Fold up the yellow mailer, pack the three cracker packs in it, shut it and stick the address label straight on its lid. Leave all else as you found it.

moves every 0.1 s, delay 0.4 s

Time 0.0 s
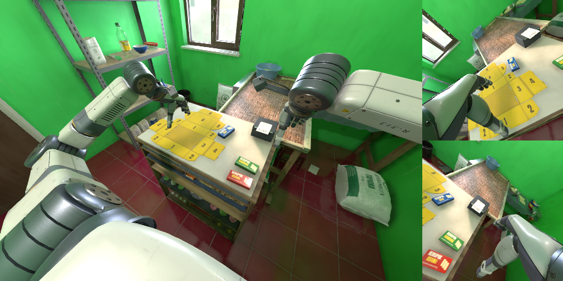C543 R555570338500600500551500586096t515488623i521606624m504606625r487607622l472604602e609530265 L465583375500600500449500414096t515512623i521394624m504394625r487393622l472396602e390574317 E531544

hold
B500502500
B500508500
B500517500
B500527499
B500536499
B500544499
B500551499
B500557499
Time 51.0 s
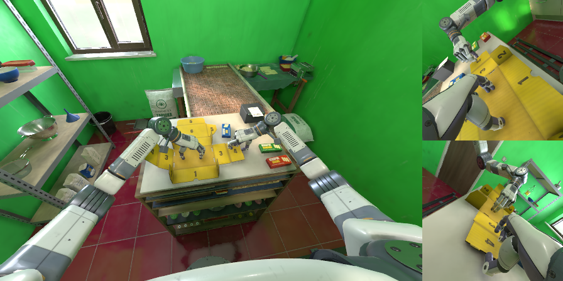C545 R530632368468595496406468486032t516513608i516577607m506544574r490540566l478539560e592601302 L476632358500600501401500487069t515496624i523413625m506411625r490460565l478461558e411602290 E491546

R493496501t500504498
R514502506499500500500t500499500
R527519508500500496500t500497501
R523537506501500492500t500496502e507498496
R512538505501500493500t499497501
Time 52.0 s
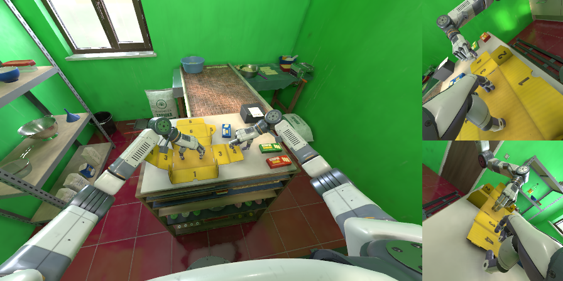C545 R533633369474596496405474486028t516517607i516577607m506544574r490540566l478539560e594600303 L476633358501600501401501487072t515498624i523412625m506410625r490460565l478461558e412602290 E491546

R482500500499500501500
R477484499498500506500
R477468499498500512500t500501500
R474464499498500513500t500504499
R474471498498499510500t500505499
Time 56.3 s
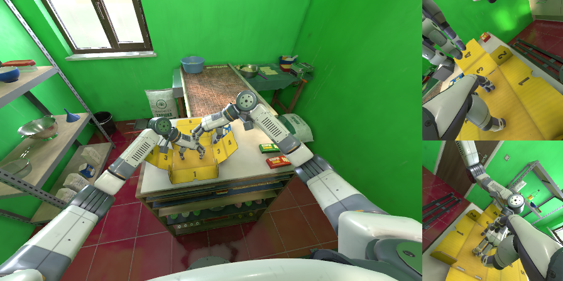C545 R496601353478598502403479485058t515512624i524584626m507587625r490540566l478539560e584595312 L476633358501600501401501487072t515498624i523412625m506410625r490460565l478461558e412602290 E491546

R510522486503501492500t500507500i500494500m500489500
R508524489503501493500t500503500i500496500m500495500
R506523493503500495500m500499500
R504522497t501508497i499494498m499496498r500500498l501500498
R502520499500500499500t500502500i500499500m500499500r500500499l501500499
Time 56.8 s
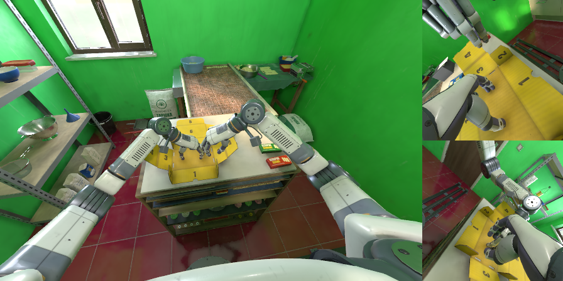C545 R503607343490599510402492484024t515527624i524565626m507568625r490540566l478539560e593596307 L476633358501600501401501487072t515498624i523412625m506410625r490460565l478461558e412602290 E491546

R501518502t500507498i499497499m500496499r500500499l500500498
R501518503t501511497i499495498m500494498r500500497l500500497
R500519503t500497501i500502500m500501500r500500501l500500501
R500517503m500503501
Rt499491503i501505502m500504502r500500502l500500502
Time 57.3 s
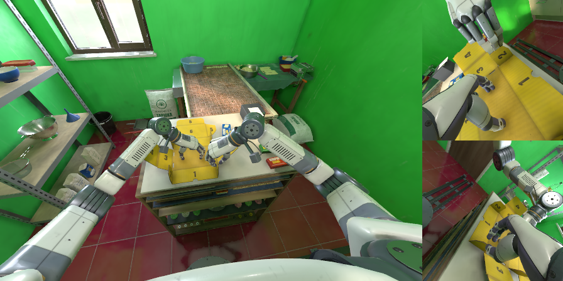C545 R506617338498599514401500485010t516535623i523559625m506561624r490540565l479539559e596599302 L476633358501600501401501487072t515498624i523412625m506410625r490460565l478461558e412602290 E491546

R500504503t499497501r500500501
hold
hold
hold
hold
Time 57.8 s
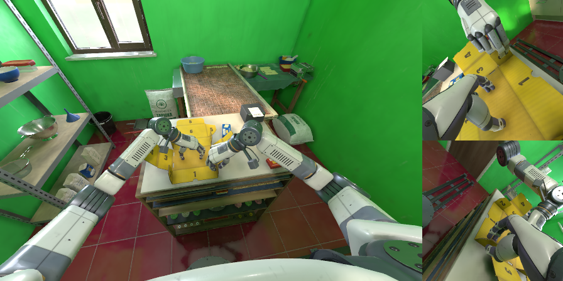C545 R506624338498599514401500485013t515533624i523561625m506561625r490540566l479539559e597601299 L476633358501600501401501487072t515498624i523412625m506410625r490460565l478461558e412602290 E491546

R500501503
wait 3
Rt500506500i500494500m500495500
hold
Rt500506500i500493500m500495500
Rt500506500i500493500m500495500
Rt500505500m500495500
Rt500503499i499496498m500498499
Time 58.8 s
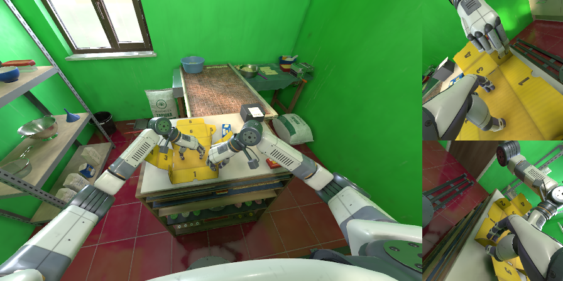C545 R506624338498599514401500485009t515535625i524559626m506559626r490540566l478539559e597601299 L476633358501600501401501487072t515498624i523412625m506410625r490460565l478461558e412602290 E491546

Rt501512495i498493497m500496497r500501498l501500499
Rt503521491i497490495m499493495r500500497l501500497
Rt503524489i497488495m499491495r500500497
Rr500500497l501500497
Rt503522491i497487495r500500497
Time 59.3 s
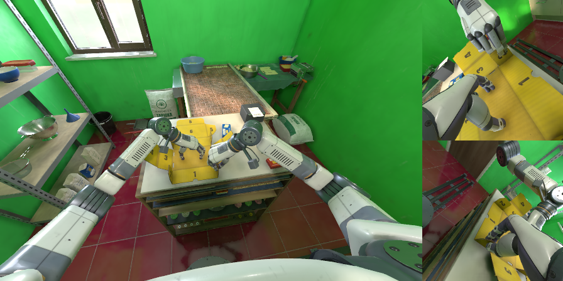C545 R506624338498599514401500485000t515538625i524553626m506554625r490540566l478539559e597601299 L476633358501600501401501487072t515498624i523412625m506410625r490460565l478461558e412602290 E491546

Rr500500497l500500498
Rr500500497l500500498
R500501503
R499499507498500499500t503522490r500501497l500501498
R499496511496500499500
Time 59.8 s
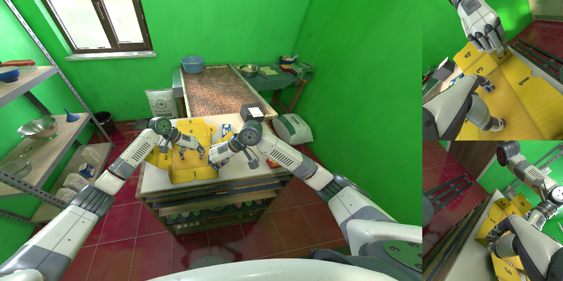C545 R506624338498599514401500485000t515541624i524553626m506554625r490540561l479539555e597601299 L476633358501600501401501487072t515498624i523412625m506410625r490460565l478461558e412602290 E491546

R498493516495500499500
R497493520494500499500r499501499l500501499
R496494524493500499500
R496496527493500499500
R496499529492500499500t501522490m499490495r500501499l500501499
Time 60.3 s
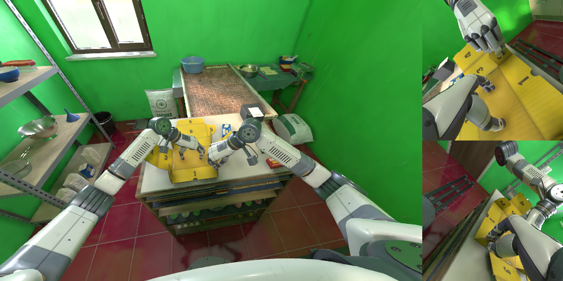C545 R506623340499599511401500485000t515541624i524553626m506554625r491541557l479540552e596600301 L476633358501600501401501487072t515498624i523412625m506410625r490460565l478461558e412602290 E491546

R496503531492500499500
R496508531492500499500t499521491r500502499
R496513531492500498500
R496517528492500498500
R496519524492500498500
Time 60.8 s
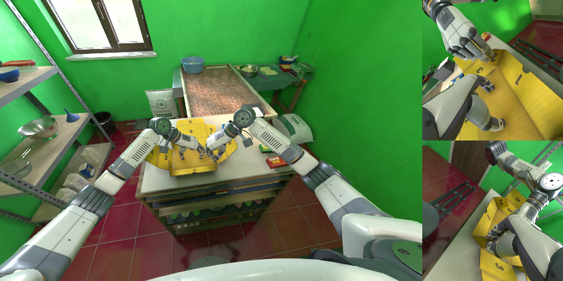C544 R504620349500600498401500485000t517541624i525553626m506554625r490542556l478541551e588598309 L476633358501600501401501487072t515498624i523412625m506410625r490460565l478461558e412602290 E491546

R498516517495500499500
R499512510
R500509506500501500500
hold
hold
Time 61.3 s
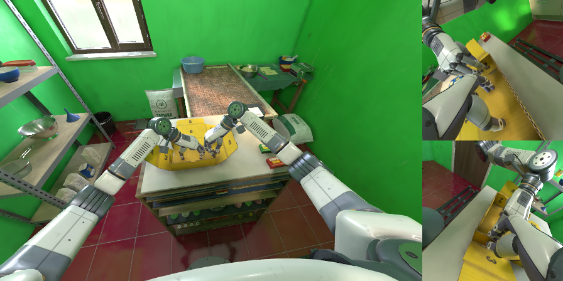C544 R502625359503599484401500485000t517541624i525553626m505554625r490543556l478542551e577595315 L476633358501600501401501487072t515498624i523412625m506410625r490460565l478461558e412602290 E491546

Rt498521490i496487494
hold
R500503504499500500500
hold
hold
hold
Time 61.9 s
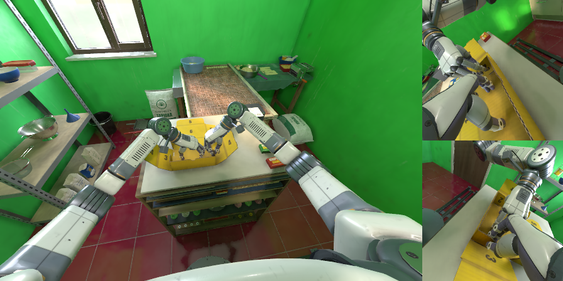C544 R502626360502599483401499485000t516541624i524553626m505553625r490543556l478542551e576595316 L476633358501600501401501486072t515498624i523412625m506410625r490460565l478461558e412602290 E491546

R500502503500500500500
hold
R500503504t498521491
hold
Rt498517493i498490496m500492495
Rt499507498i499496499m500497499
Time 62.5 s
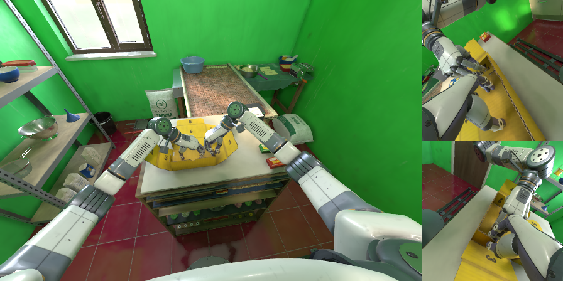C544 R502626360501598482401499485000t516541624i524553626m505553625r490543556l478542551e576595316 L476633358501600501401501487072t515498624i523412625m506410625r490460565l478461558e412602290 E491546

Rt500499500i500501500m500501500
Rt500497500i500503500m500503500
Rt500496500i501507501m500505500
Rt499488500i501513500m500513500r500499502l500499501
R499503503499500500500t499490500i499512500m500515500r500498506l501498505
Ri499506499m501516500r500498504l500498504
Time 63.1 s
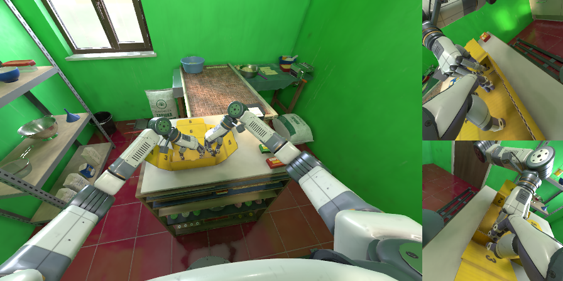C544 R503625360501598482401499485001t516539624i524554626m505555626r490543556l478542551e576595316 L476633358501600501401501487072t515498624i523412625m506410625r490460565l478461558e412602290 E491546

Rm501514501r500497504l501498504
Rm501514501r500498504l501499504
Rm501514502l501500504
Rm501514503
Rm501514503r500500502
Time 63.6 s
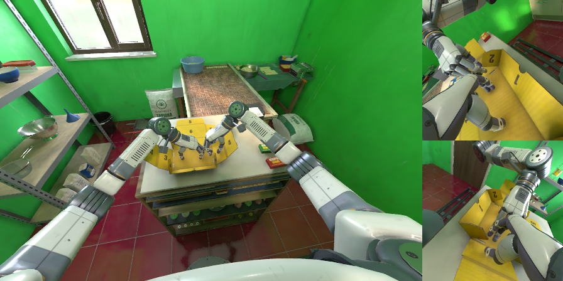C544 R503625361501598482401498486022t515528624i524567626m506562623r490541560l478540555e576595316 L475633358501600501401501486072t515498624i523412625m506410625r490460565l478461558e411602290 E491546

Rm501514504r500501501
Rr500501501
Rm500514503r500501501
R493503507501499498500m500514503
R491500521503499498500
R490498535504499498500
R490497540503499499500m499512502
R493497541504500499500m499496500
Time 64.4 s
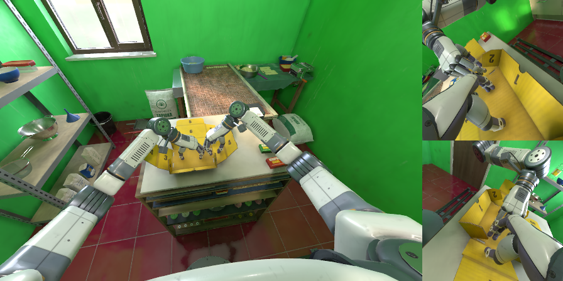C544 R504625361500598482401498486024t515527624i524566626m507566625r490540566l479539559e576595316 L475633358501600502401501486072t515497624i523411625m506410625r490460565l478461558e411602290 E491546

R495499540504500500500m500489498
R495502541504500500500m500489498
R494504542504500500500
R494504535503500500500
R497504521502500500500m500499500
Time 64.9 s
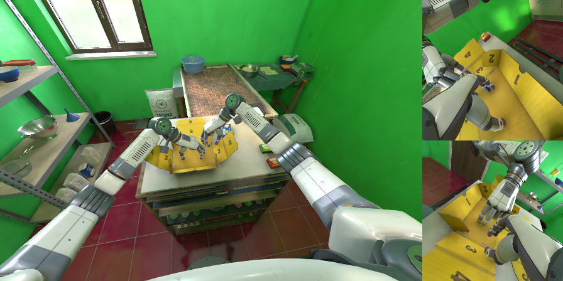C545 R501623374502599487401500485030t515527624i524566626m506578627r490540566l479539559e567588322 L476633358500600501401501487072t515498624i523411625m506410625r490460565l478461558e412602290 E491546

hold
hold
hold
hold
hold
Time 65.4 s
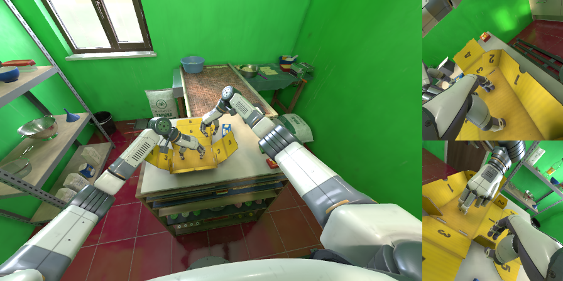C545 R498624390501600493401500485025t515527624i524566626m506567625r490540566l479539559e552576328 L476633358501600501401501487072t515498624i523411625m506410625r490460565l478461558e412602290 E491546

hold
R500503502
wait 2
R499503503
hold
Rt500504500i500494500m500495500
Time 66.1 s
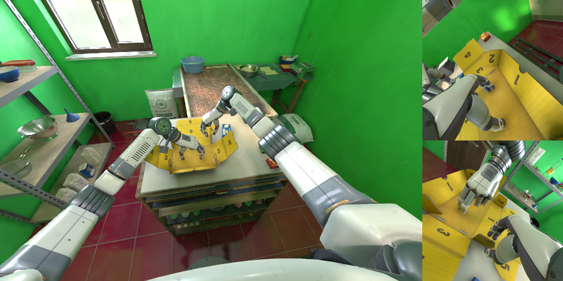C545 R498624391501600493401500485024t515527624i524566626m506567626r490540566l479539559e552576328 L476633358501600501401501487072t515498624i523411625m506410625r490460565l478461558e412602290 E491546

hold
Rt500504500i500494500m500494500
Rt500504500i500494500m500494500
Rt500504500i500494500m500494500
Rt500504500i500494499m500494499
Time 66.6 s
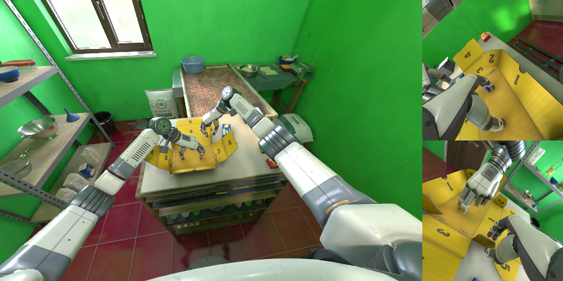C545 R498624390501600493401500485020t515529624i524564626m506564626r490540566l479539559e552577328 L476633358501600501401501487072t515498624i523411625m506410625r490460565l478461558e412602290 E491546

Rt500504500i500493499m500494499
Rt500504500m500495500
Rt500504500m500496500
Rt500504498i499499499m500499499
Rt501513495i498495498m500496497r500500498l500500498
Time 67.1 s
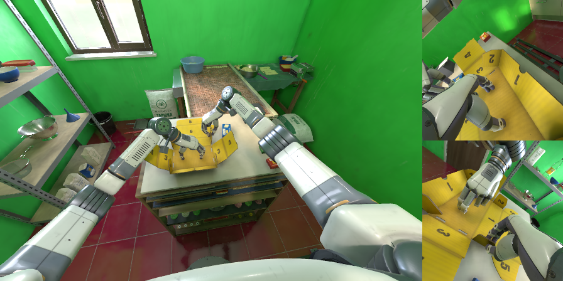C545 R498624390501600493401500485005t515535624i524554625m506555625r490540566l479539559e552577328 L476633358501600501401501487072t515498624i523411625m506410625r490460565l478461558e412602290 E491546

Rt502520491i497492496m499493495r500500497
Rt502521492i497490496m499491495l501500497
Ri497489496r500500497
Rm499491495r500500497l501501498
Ri497489495r500500497l500500498
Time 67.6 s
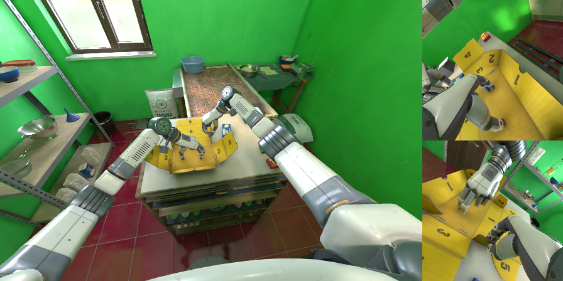C545 R498624390501600493401500485000t515538624i524552625m507552625r490540565l479539558e552577328 L476633358501600501401501487072t515498624i523411625m506410625r490460565l478461558e412602290 E491546

Rr500500497l500500498
hold
R501501502501500500500r500501497l500501498
R501498498503500501500
R502495492506500501500
R503493486508500501500r499501499l500501498
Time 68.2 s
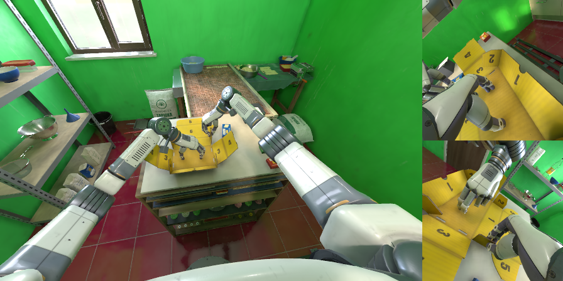C545 R498624390501600493401500485000t515539624i523551625m506552624r490540560l479540554e552577328 L476633358501600501401501487072t515498624i523411625m506410625r490460565l478461558e412602290 E491546

R503493482509500502500
R503495479510500502500
R503498477510500502500r500501499e536518484
R504502474511500502500
R504507473511499502500
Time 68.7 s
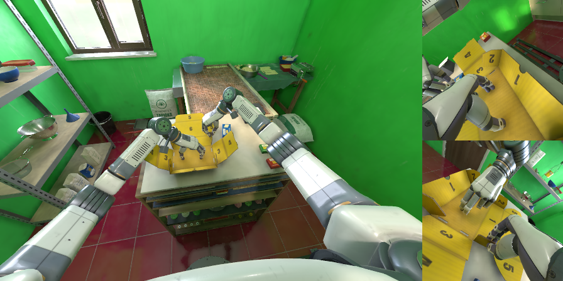C545 R499622387500600501401500485000t514539624i523551625m505552624r490541557l479541552e561583325 L476633358501600501401501487072t516498624i523411625m506410625r490460565l478461558e412602290 E491546

R504511473511499502500
R503515476511500502500t506521492m500492497
R503519479510500501500
R502519484508500501500
R501515492
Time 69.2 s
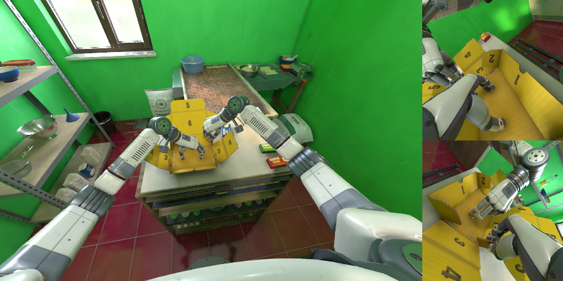C545 R500620376497598522401500485000t512538624i523551625m505551623r490542556l478541551e579592316 L476632358501600501401501487072t516498624i523411625m506410625r490460565l478461558e412602290 E491546

R501510498
Rt507521491
R500507502
hold
R500506502
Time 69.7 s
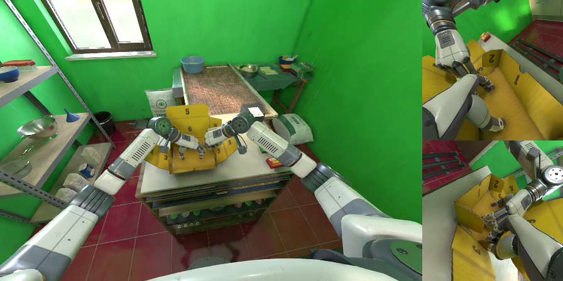C545 R501625368494592538401500485000t512538624i523551625m506551624r490542556l478541551e588599307 L476632358501600501401501487072t515498624i523411625m506410625r490460565l478461558e412602290 E491546

L498516500t500487500i500511500m500507500
L497507499t500477499i500515500m500511500r500500499
L496496499499499501500t501466497i500520499m500517499r500500497l501499498
L494485499499499500500t503462492i499524497m500518497
L494474499500499498500t502473493i499518497m500514497r500500497l501499497
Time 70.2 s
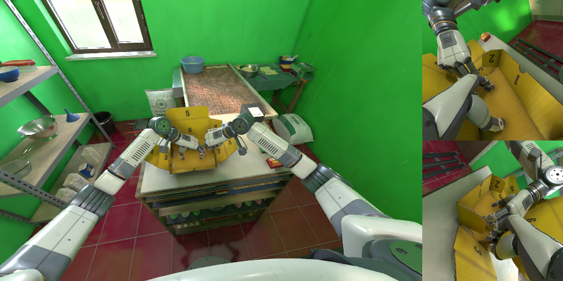C545 R501626367494592538401500485000t513539624i523551625m506551624r490542556l478541551e588599307 L476632358501600501401501487072t515498624i523411625m506410625r490460565l478461558e412602290 E491546

Rt507520491 L494470498501499498500t502482494i499513497m500512497r500500497
L494476498500499498500t498514506i501497502m500499503r500500504l500501504
L496487499i501495504m500498504
Lt498515506i501493503m500495503
Lt500493498i500504499m500505499r500500499l500500499
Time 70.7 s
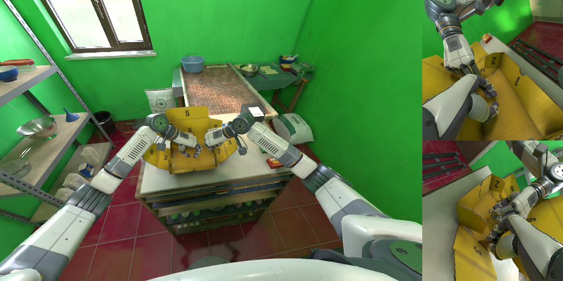C545 R501625367494592538401500485000t513539623i523551625m506551624r490542556l478541551e589599306 L475627356501600500401501486009t517458618i522436623m506431622r490460562l479460556e410600289 E491546

R500501501500500500500 Lt500502501i501500500m500503500r499500500l501500500
Lr500500501l500500501
Li500498501r500500501l500500501
Rt508521492 L500500500
hold
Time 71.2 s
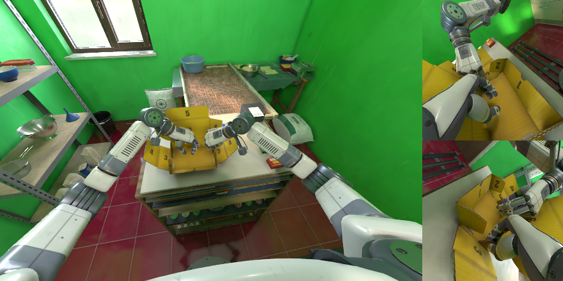C545 R501626367494592538401500485000t513539623i523551625m506551624r490542556l478541551e589599306 L473620355503600500401503485019t515468623i523435625m506432625r490460566l479461559e408599289 E491546

hold
R501505500499499499500 L499498500
R501507500499498499500 L497495500501500499500
L490489498503500498500
R500506501 L483487495505500497500
R500505502499500499500 L477489493507500496500
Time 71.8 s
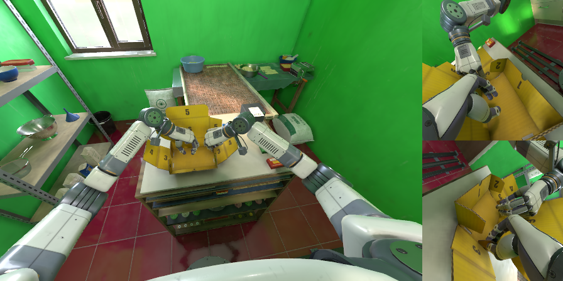C545 R501625367494592538401499485000t514539623i523551625m506551624r490542556l478541551e589599306 L473620355503600500401503485022t515471625i523435626m506435625r490460566l479461560e408599289 E491546

L474492493507500495500
L473496493507501496500
L474498493507501496500
L476502490507501496500
L479507487506500496500
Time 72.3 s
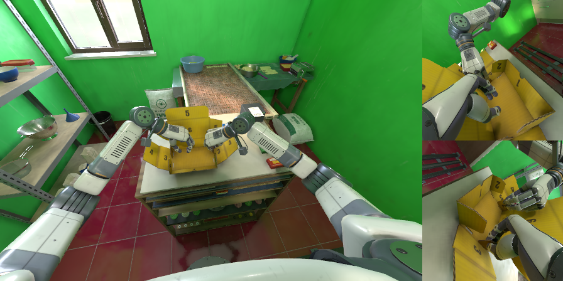C545 R501625367493592538402500483000t514539624i523551625m506551624r490542556l478541551e589599306 L467615354506600507401507485022t515471625i523435626m506435625r490460566l479461560e402599286 E491546

L485512486
L491516486501500499500
L497517487
L500517489
L500511493
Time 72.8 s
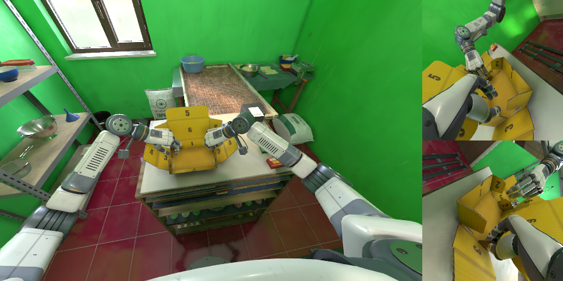C545 R501625367493592538402500483000t514539624i523551625m506551624r490542556l478541551e589599306 L455615350514597519402516488022t515471625i523435626m506435625r490460566l479461560e393602274 E491546

hold
hold
hold
hold
hold
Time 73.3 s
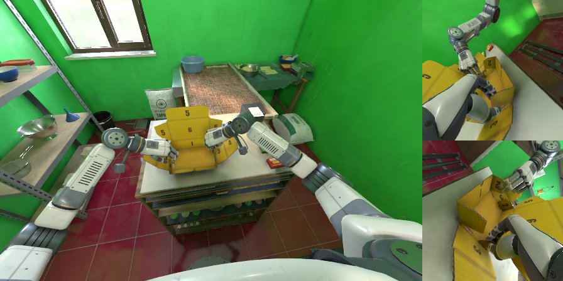C545 R501625367494592538402500483000t514539624i523551625m506551624r490542556l478541551e589599306 L453622343515597520402517488022t515471625i523435626m506435625r490460566l479461560e390605265 E491546

L501500500
L501499499
hold
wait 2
Lt500493500i500506500m500505500
hold
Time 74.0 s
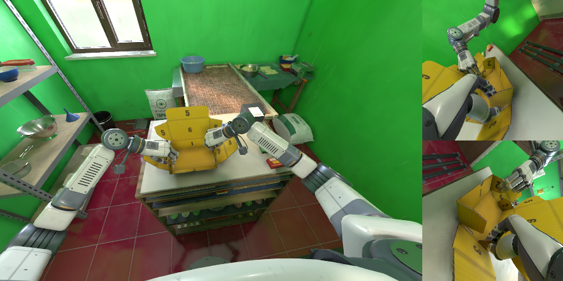C545 R501625367494592538402500483000t514539624i523551625m506551624r490542556l478541551e589599306 L453621343515597520402517488022t515471625i523435626m506435625r490460566l479461560e389605265 E491546

Lt500493500i500506500m500505500
Lt500494500i500506500m500505500
Lt500495500i500506500m500505500
Lt500495500i500507500m500505500
Lt500495499i500506499m500505500
Lt500498499i500502499m500505500
Lt500494498i499505498m500501499
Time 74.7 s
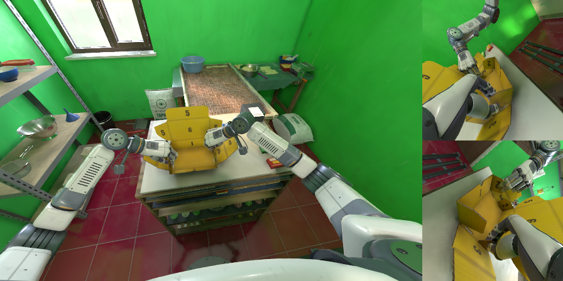C545 R501625367494592538402500483000t514539624i523551625m506551624r490542556l478541551e589599306 L453621343515597520402517488007t515463625i524442626m506441625r490460566l479461560e389605265 E491546

Lt501488496i498507498m500502498r500500498l500500498
Lt501483494i498509497m500504497r500500497l501500497
Lt501483494i497510496m499505497r500500497
Lm499506497r500500497l501499497
Lr500500497
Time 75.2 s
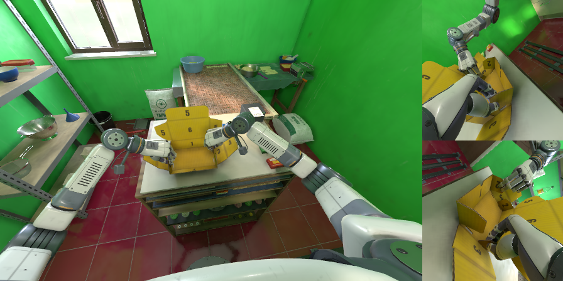C545 R501625367494592538402500483000t514539624i523551625m506551624r490542556l478541551e589599306 L453621343515597520402517488000t515461625i524446626m506447626r490460566l479461560e389605265 E491546

Lr500500497l500500498
Lr500500497l500500498
Rt509521491
Lt502484494r500499497l500499498
L500502505496501498500
